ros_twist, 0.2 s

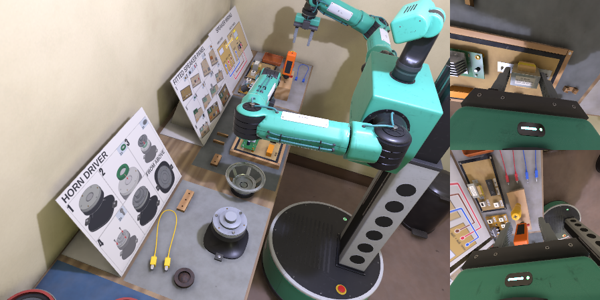R 404 -521 255, -1 0 -100, -100 -2 1, 58. L 478 -104 48, 1 0 -100, -2 -100 0, 63. Base. Camera 371 1124 950, 14 -73 -67, -95 -29 12

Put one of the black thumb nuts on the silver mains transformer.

right_twist: {linear: {x: 0.000, y: 0.000, z: 0.000}, angular: {x: 0.00, y: 0.00, z: 0.00}}
right_gripper: {position: 0.058}
left_twist: {linear: {x: 0.003, y: 0.005, z: 0.055}, angular: {x: 0.00, y: 0.00, z: 0.00}}
left_gripper: {position: 0.063}
cmd_vel: {linear: {x: 0.000, y: 0.000}, angular: {z: 0.00}}
